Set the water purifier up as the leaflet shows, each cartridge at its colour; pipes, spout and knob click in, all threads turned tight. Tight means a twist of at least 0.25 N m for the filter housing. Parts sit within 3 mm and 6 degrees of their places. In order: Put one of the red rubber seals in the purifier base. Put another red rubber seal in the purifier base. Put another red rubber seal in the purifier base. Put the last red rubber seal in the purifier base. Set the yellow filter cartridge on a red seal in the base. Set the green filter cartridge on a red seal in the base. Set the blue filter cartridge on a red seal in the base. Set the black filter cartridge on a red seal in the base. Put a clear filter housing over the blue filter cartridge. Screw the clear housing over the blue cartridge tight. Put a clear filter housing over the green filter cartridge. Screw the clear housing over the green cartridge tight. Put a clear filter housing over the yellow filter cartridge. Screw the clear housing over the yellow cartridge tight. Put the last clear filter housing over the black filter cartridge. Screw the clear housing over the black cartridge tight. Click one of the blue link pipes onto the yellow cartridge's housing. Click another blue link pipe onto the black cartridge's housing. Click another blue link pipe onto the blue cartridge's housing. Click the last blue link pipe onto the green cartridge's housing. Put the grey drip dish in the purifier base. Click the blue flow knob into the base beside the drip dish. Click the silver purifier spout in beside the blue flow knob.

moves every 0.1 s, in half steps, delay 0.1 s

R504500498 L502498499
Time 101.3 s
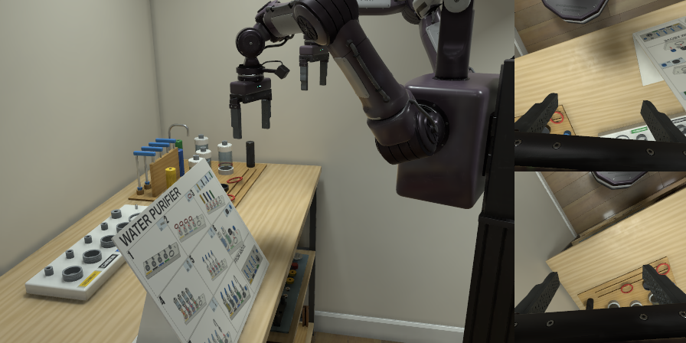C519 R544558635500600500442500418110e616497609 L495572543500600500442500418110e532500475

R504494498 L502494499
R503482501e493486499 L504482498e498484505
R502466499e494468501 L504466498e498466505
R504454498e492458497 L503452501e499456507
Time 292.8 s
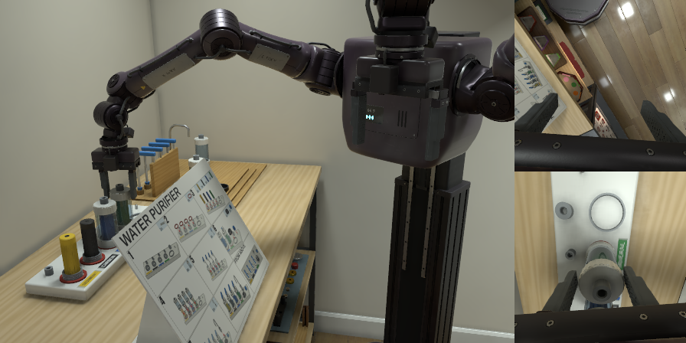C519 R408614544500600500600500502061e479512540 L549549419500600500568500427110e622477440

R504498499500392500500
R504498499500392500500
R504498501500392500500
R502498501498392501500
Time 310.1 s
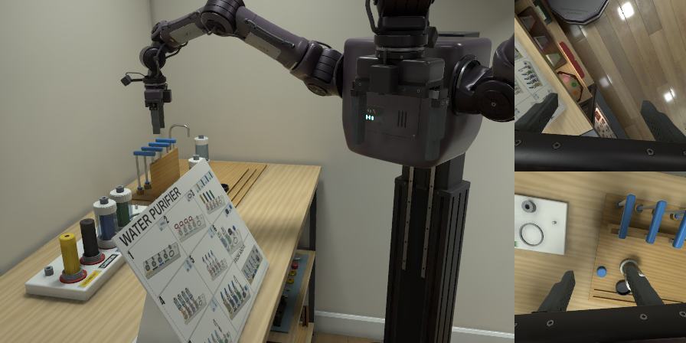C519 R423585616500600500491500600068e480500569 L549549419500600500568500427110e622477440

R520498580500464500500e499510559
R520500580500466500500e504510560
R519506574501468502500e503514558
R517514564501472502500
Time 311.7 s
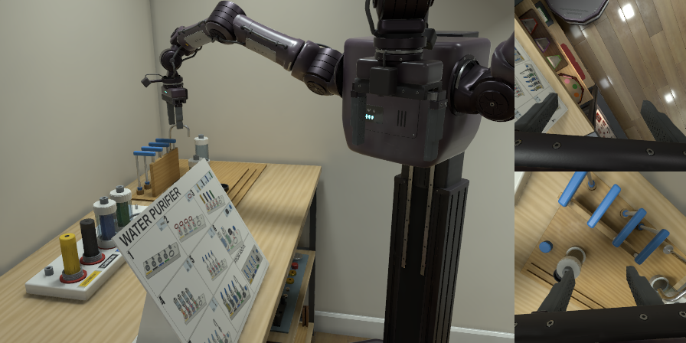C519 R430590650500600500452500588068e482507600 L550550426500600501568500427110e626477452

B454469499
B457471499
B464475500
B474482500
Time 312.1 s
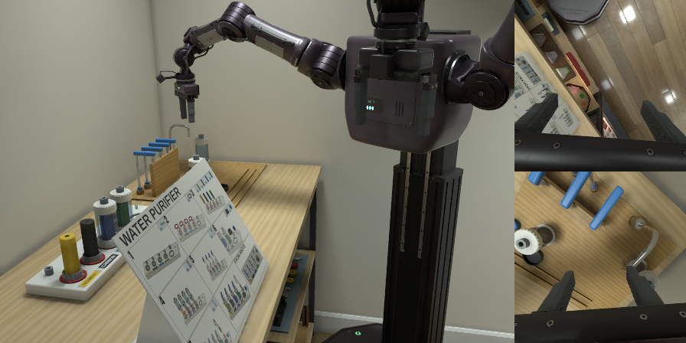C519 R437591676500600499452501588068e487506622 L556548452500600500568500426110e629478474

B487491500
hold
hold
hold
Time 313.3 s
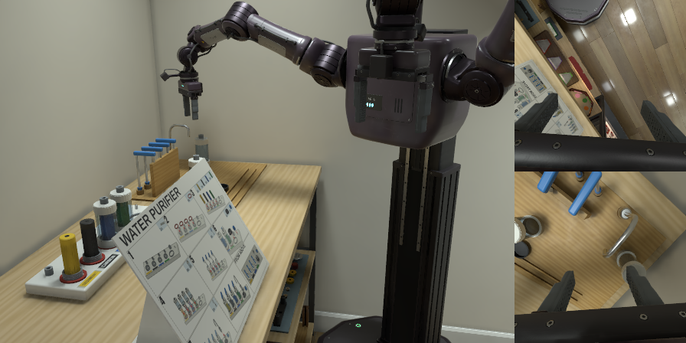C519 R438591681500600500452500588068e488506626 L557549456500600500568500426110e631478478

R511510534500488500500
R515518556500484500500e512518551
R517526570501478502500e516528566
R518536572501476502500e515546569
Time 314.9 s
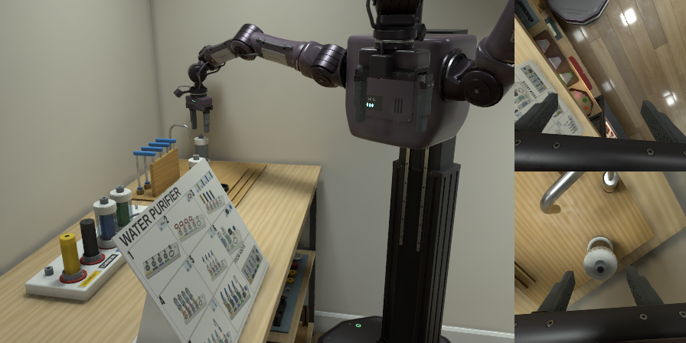C519 R442608704500600500431500572068e493523648 L557549457500600500568500426110e630478478

R504532501
R502538499
R502536499
R504530499
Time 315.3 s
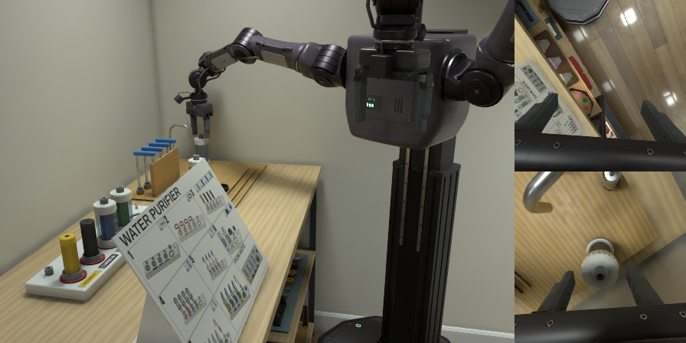C519 R442615704500600500431500572068e493526648 L557549457500600500568500426110e630478478

R504522499
R504514499
hold
R502500499
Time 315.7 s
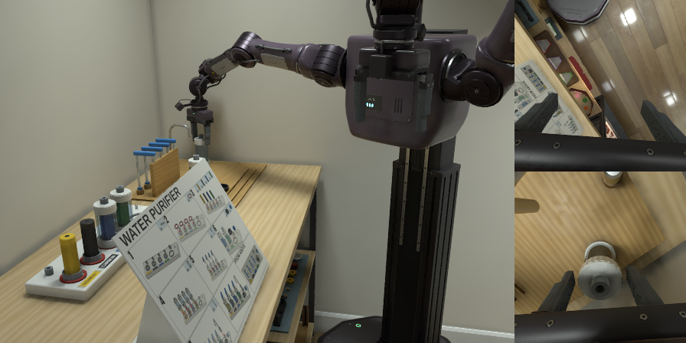C519 R442621704500600500431500572068e493529649 L557549456500600500568500426110e630478478

hold
R504498501500500500460
R504496501500500500460
R504496499500500500460
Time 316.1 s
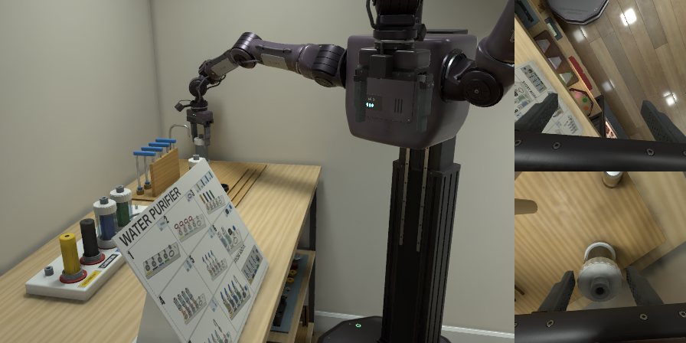C519 R442621704500600500431500572068e493529649 L557549457500600500568500426110e630478478

hold
hold
R502498499500500500460
R502498499500500500490
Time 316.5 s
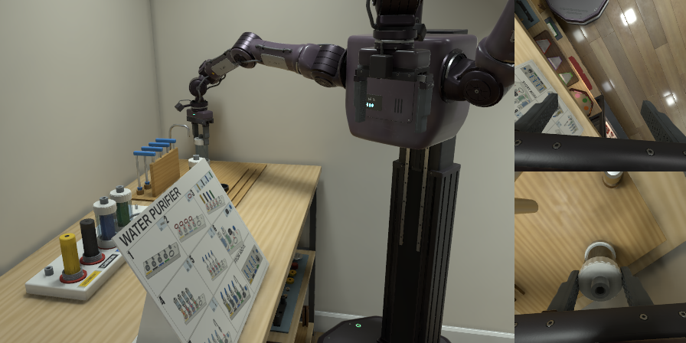C519 R442621704500600500431500572053e493529649 L557549456500600500568500426110e630478478

R504498501500500500490
R504498501500500500490
hold
hold
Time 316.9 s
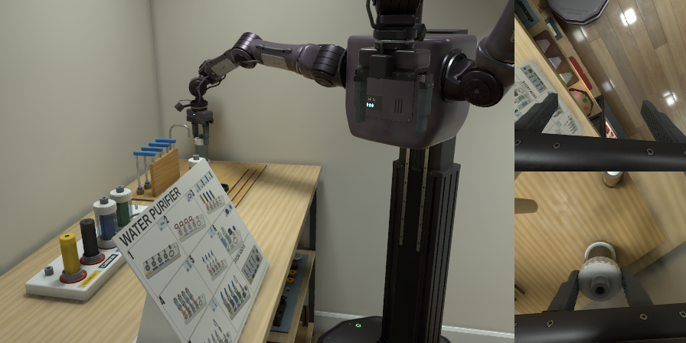C519 R442621704500600500431500572052e493529649 L557549456500600500568500426110e630478478

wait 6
R505478496
R510458491500496500500
R519442467499484503500
R532438442500474500500
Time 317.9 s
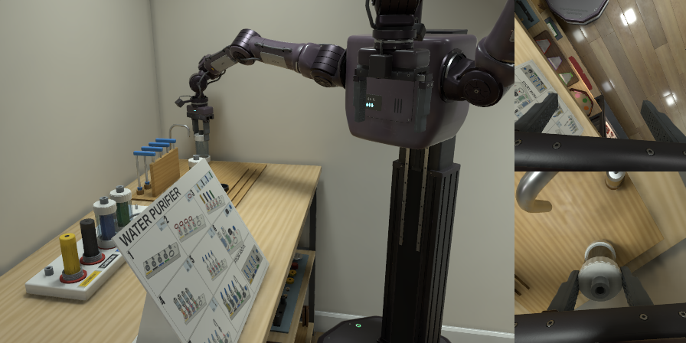C519 R443616703500600500429500570052e492526647 L557549457500600500568500426110e630478478

R534440427500468500500
R532450421499464498500e477454407
R528458422499462498500e488456414
R523462426499462498500e496458420
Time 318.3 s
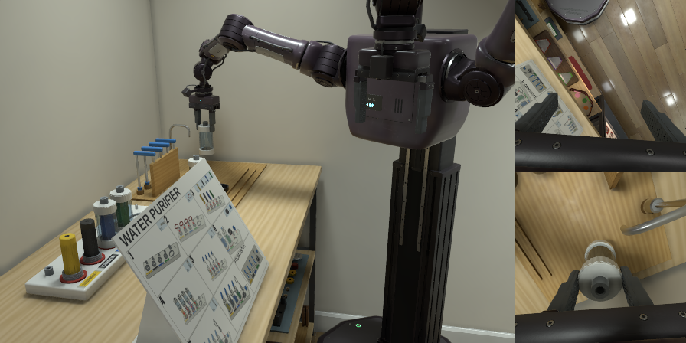C519 R450604687499600500413499550052e485515626 L557549456500600500568500426110e630478478

R517466428499464498500e503462428
R513466427497464499500e506470431
R508468426498462501500e511470436
R503470428500462500500e516470438
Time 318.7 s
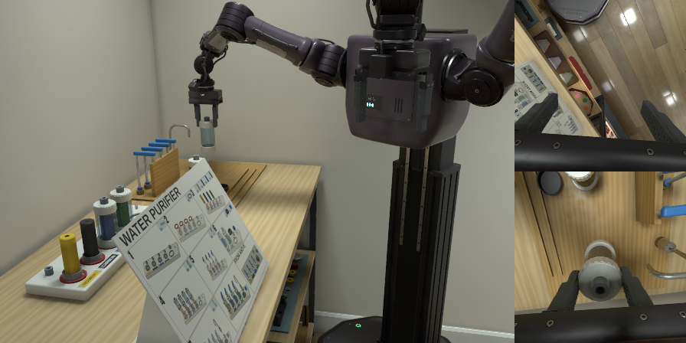C519 R453596671500600500403500524052e485506609 L557549457500600500568500426110e631477478

R497470430499464498500e515480441
R496470432499464498500e517478447
R492472433500464500500e523472453
R487472433500464500500
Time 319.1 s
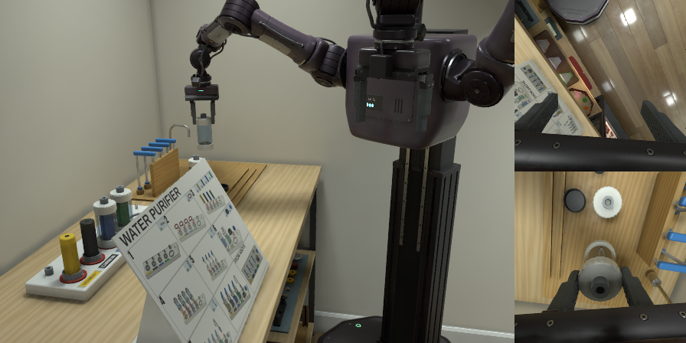C519 R451590655500600500400500495052e489501595 L557549456500600500568500426110e631478478

R484470434500464500500e520484458
R482472434500464500500e525476467
R480472435498464501500e523480472
R478472436498464501500e518490471
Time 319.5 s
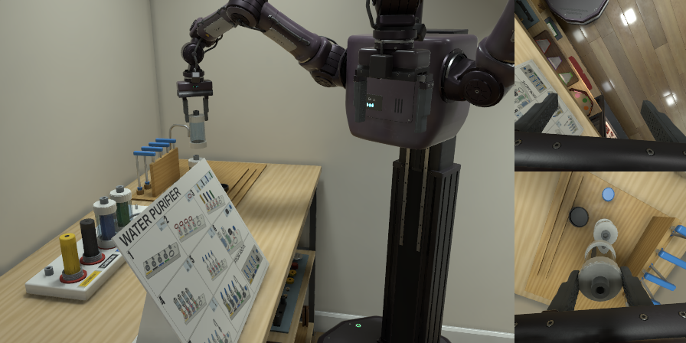C519 R447585640500600500405500468052e494496586 L557549456500600500568500426110e631478478

R476472436500464500500e518490476
R474472437500464500500e521482485
R472474436500464500500e518484490
R470474436500464500500e509494489
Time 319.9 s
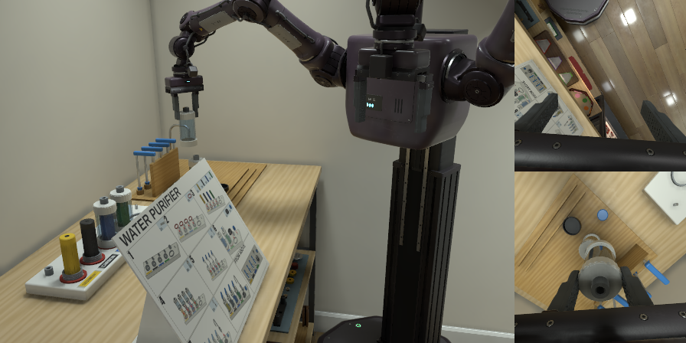C519 R440578624500600500420500440052e500492580 L557549456500600500568500426110e631478478

R470474436498462501500e506494494
R468476439498462501500e509488503
R468476439500464500500e506492505
R470476438501464502500e499500503
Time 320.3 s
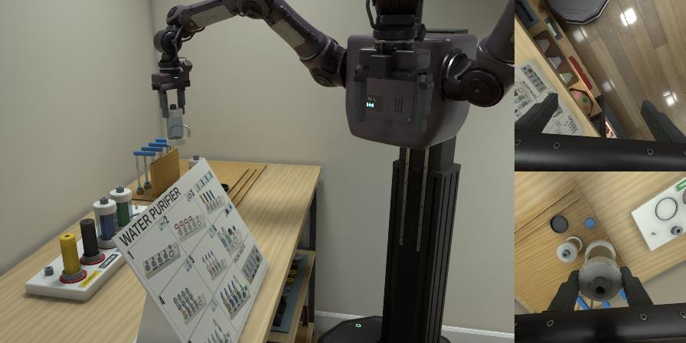C519 R432573610501600500440500420052e501490580 L557549456500600500568500426110e631477478

R470478436499464503500e495502506
R470480436498464501500e494500514
R470482438500464500500e488504516
R470484438500464500500e483514512
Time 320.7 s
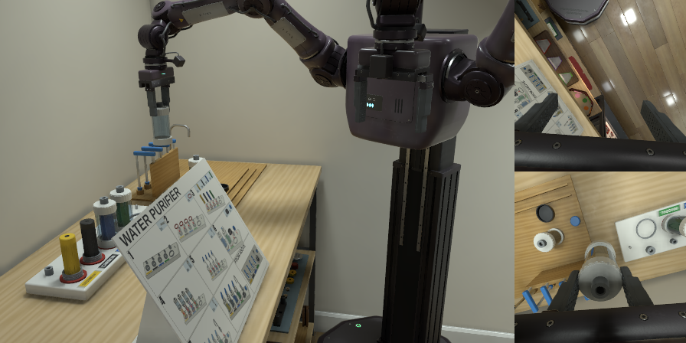C519 R425569596500600500465500406052e501490582 L557549456500600500568500426110e631478478

R472488437500464500500e480518510
R474490437498464501500
R476492436499464503500
R479498438501464502500
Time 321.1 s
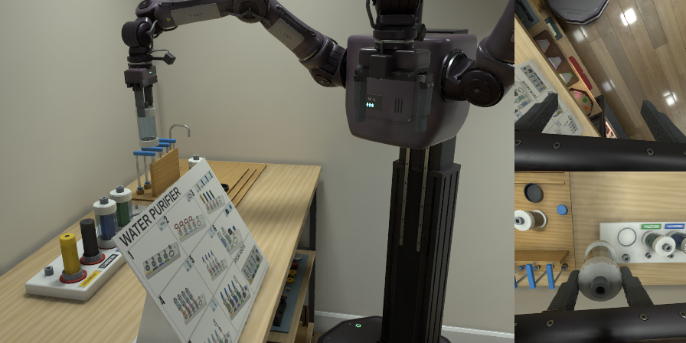C519 R419567584500600500489500401052e497492584 L557549456500600500568500426110e631477478

R480508435500464500500
R482516436498466501500e472536511
R488530447498470501500e479534498
R493540458500476500500e482538489
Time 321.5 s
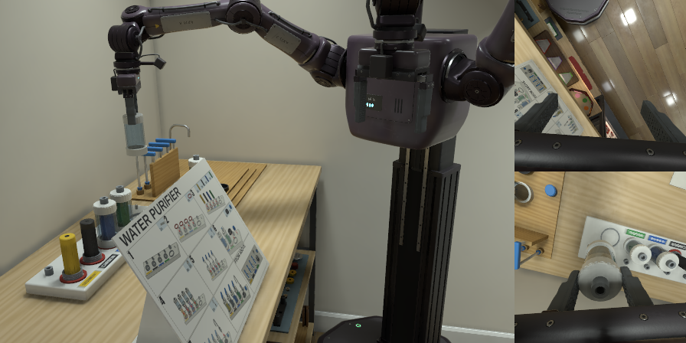C519 R413572568500600500518500402052e491501585 L557549456500600500568500426110e631477478

R499540477500486500500
R503530491
R504514499
hold
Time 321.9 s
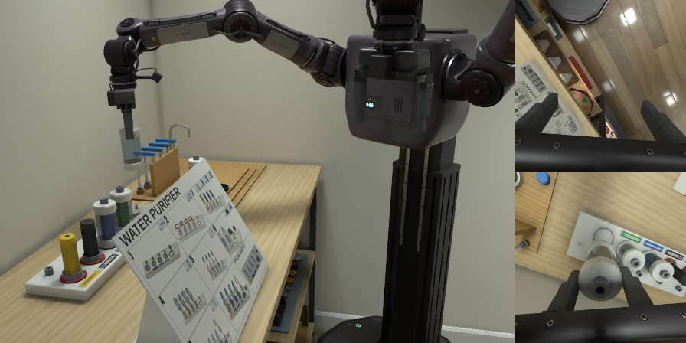C519 R412579565501600500524500403052e490505583 L557549456500600500568500426110e631477478

R506498500
hold
hold
hold
B504503500
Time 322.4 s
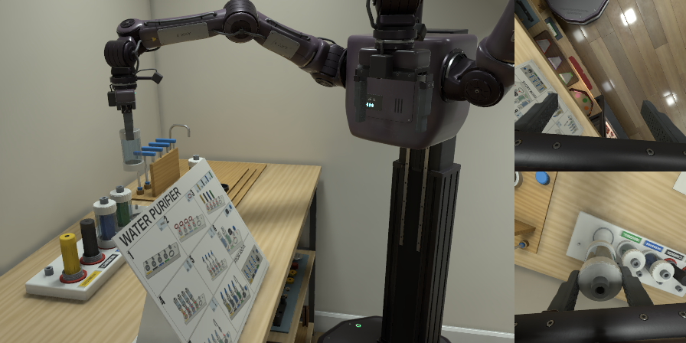C519 R413579565501600500524500403052e490505582 L557549456500600500568500426110e631477478

B510507500
B518513500
B525518500
B531522501
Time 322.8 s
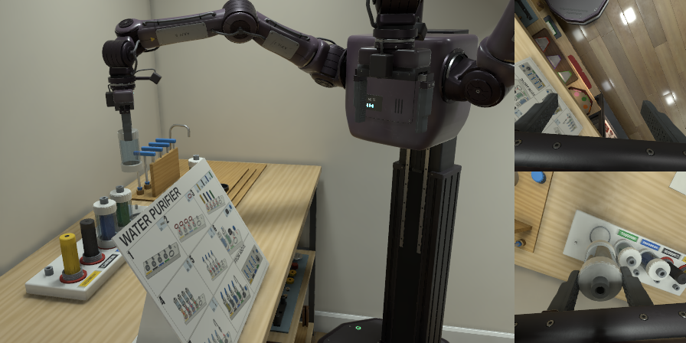C519 R411579559500600499524499403052e488505574 L556548451500600500568500426110e629478469

B536526501
B540529501
B543532500
B546533500
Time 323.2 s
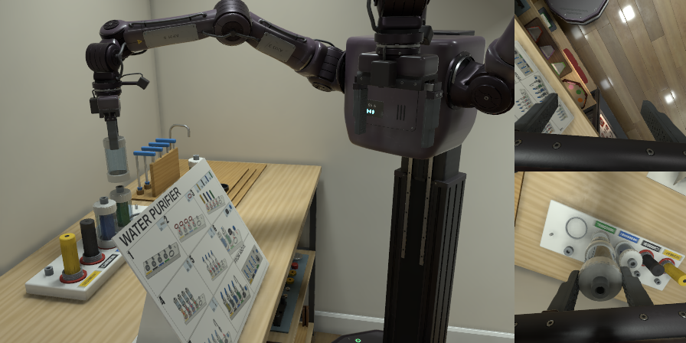C519 R407579538501600500524500403052e484505552 L552549430500600500568500427110e625477448

B546534501
B546534501
B546533501
B543531501
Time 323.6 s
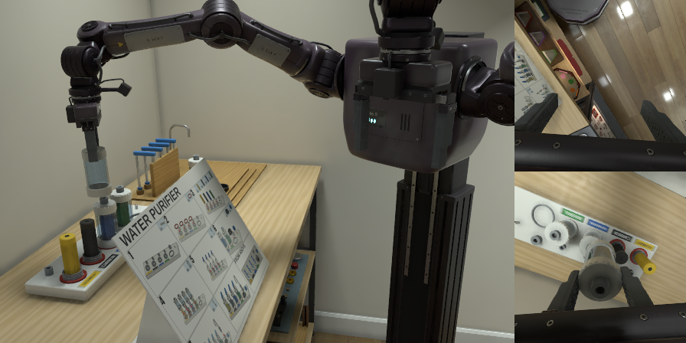C519 R403579516501600500524500403052e480505533 L547549407500600500568500427110e622477429

B539528501
B535525500
B530521500
B523517500
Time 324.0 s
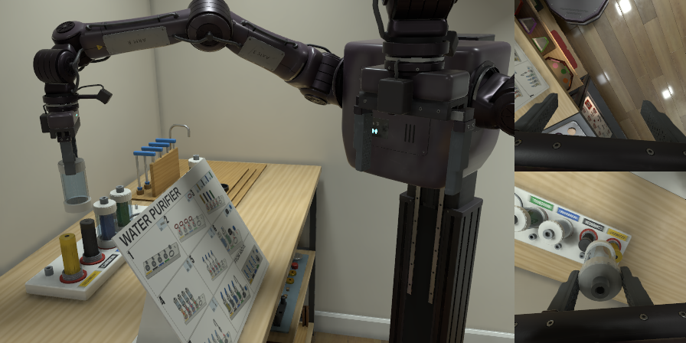C519 R398579492501600500525500403052e475505508 L543549384500600500568500427110e617477404

B516512500
B509507500
hold
hold
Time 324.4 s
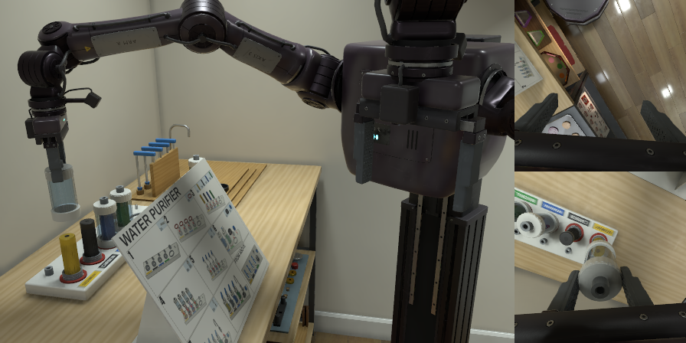C519 R397578484500600500525500403052e474504502 L542549376500600500568500427110e616477399

hold
hold
hold
hold
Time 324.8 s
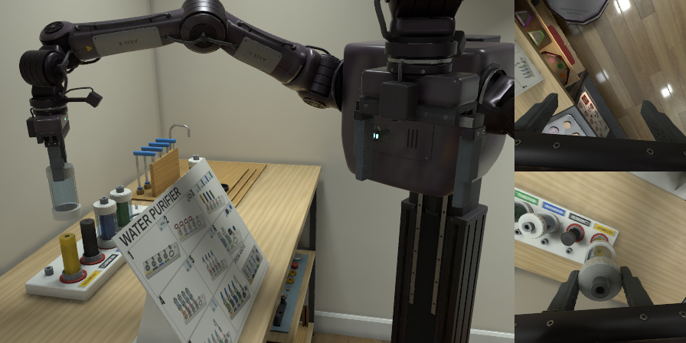C519 R397579485501600500525500403052e474505502 L542549377500600500568500427110e616477399

hold
hold
hold
hold
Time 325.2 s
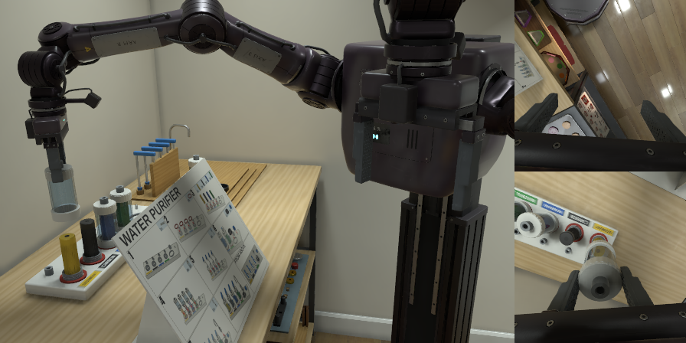C519 R397579484501600500525500403052e474505502 L542549377500600500568500427110e616477399

R497506503
R491516505501502502500
R493530504
R499538502
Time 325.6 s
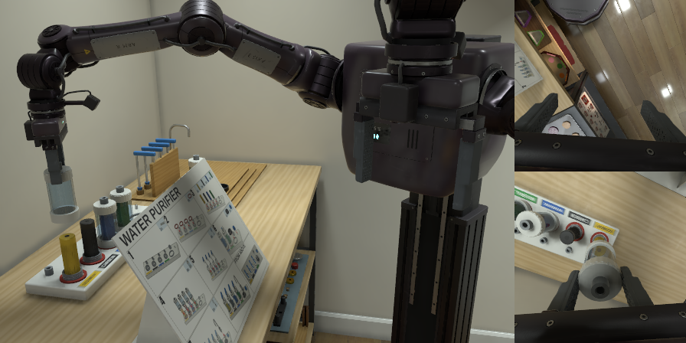C519 R395581485500600500524500403052e472508502 L542549377500600500568500427110e616477399

R502534501
R504520501
hold
R506500500
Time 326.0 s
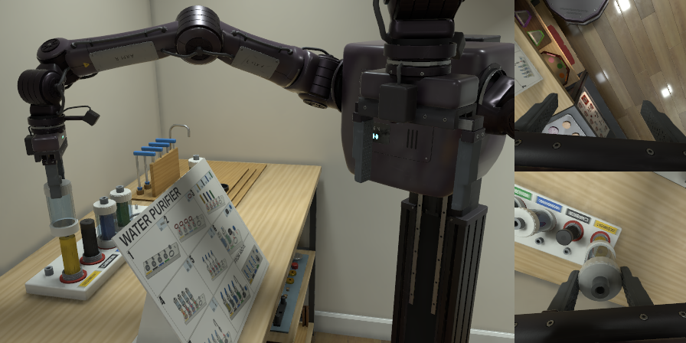C519 R394588485500600500524500403052e472510501 L542549377500600500568500427110e616477399

hold
hold
R504516501
R504534501
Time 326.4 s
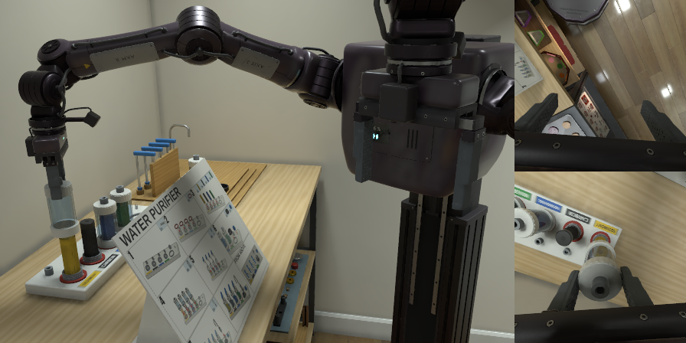C519 R395588485500600500524500403052e472511500 L542549377500600500568500427110e616477399

R504550501
R504560501
R505564503
R504558501
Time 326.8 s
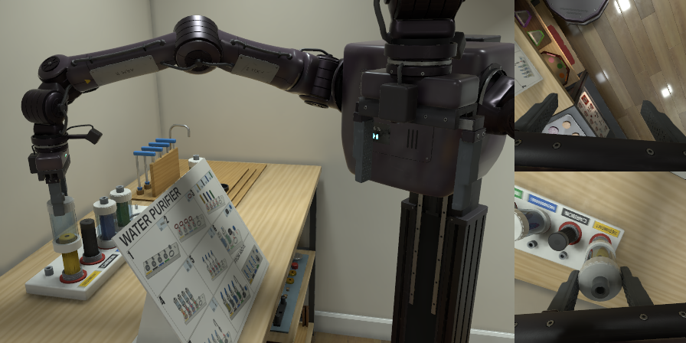C519 R395601485500600500524500403052e470518497 L542549377500600500568500427110e616477399

R504546501
R504534501
R504520501
R504512501
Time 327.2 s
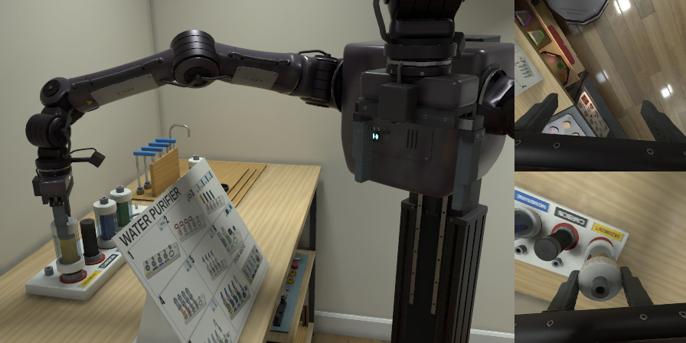C519 R394610485500600500524500403052e470522497 L542549377500600500568500427110e616477399

R504506501
R504504501
hold
R502500501
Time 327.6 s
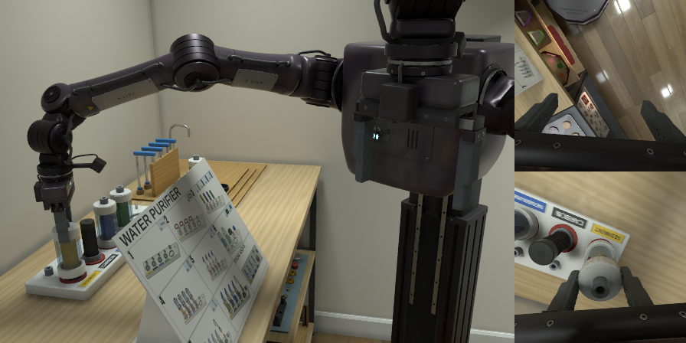C519 R395613485500600500524500403053e469523496 L542549377500600500568500427110e616477399

hold
hold
R502500501500546500500e495510506
R502500501500592500500e497508503
R502500501500608500500e496506507
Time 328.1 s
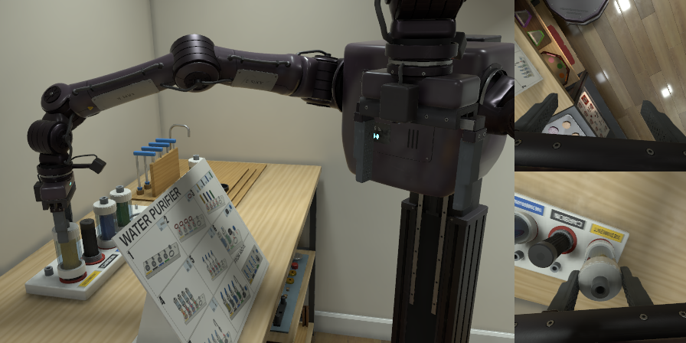C519 R395613485500600500510500401052e469524497 L542549377500600500568500427110e616477399

R502500501500610500500e497508503
R502500501500612500500e497510503
R502500501500610500500e497508503
R503500503500610500500e497508503
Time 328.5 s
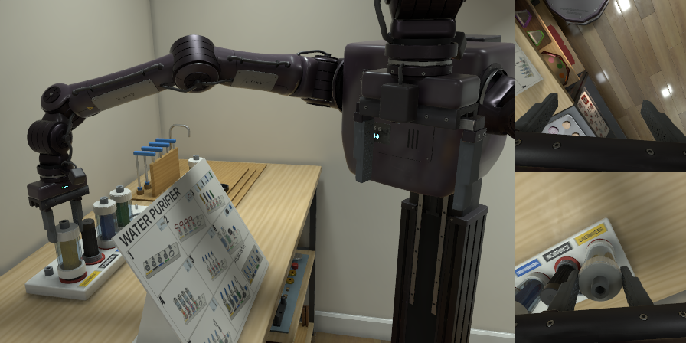C519 R395613485500600500426500432052e469524497 L542549377500600500568500427110e616477399

R503500503500610500500
R503500503500610500500e497504505
R505500503500610500500e495510506
R504500501500610500500e495510506
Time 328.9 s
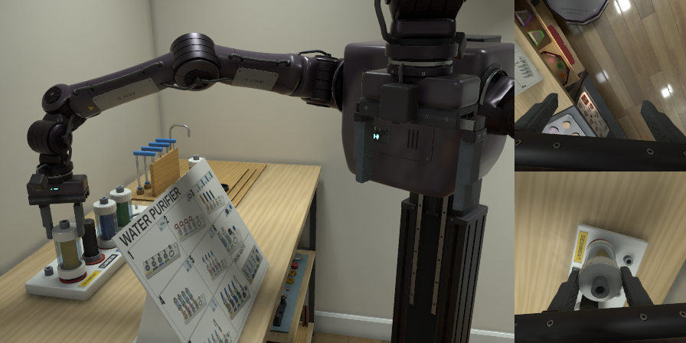C519 R395613485500600500400500509052e469524497 L542549377500600500568500427110e616477399

R504500501500610500500e496506507
R505500503500608500500e496508507
R505500503500608500500e496506507
R504500501500610500500e496506507
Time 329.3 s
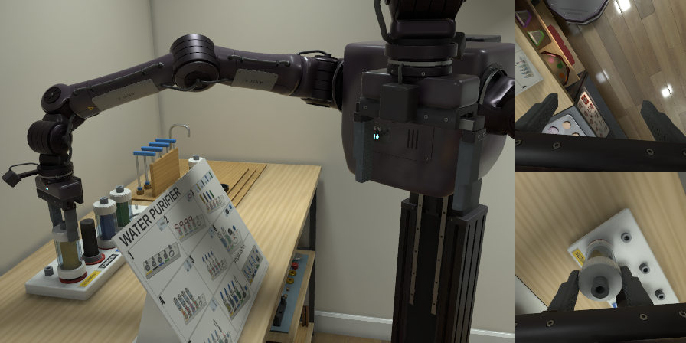C519 R395613485500600500440500580052e469523496 L542549377500600500568500427110e616477399

R504500501500610500500e496506507
R504500501500608500500e495508510
R504500501500608500500e495510506
R504500501500610500500e497508503
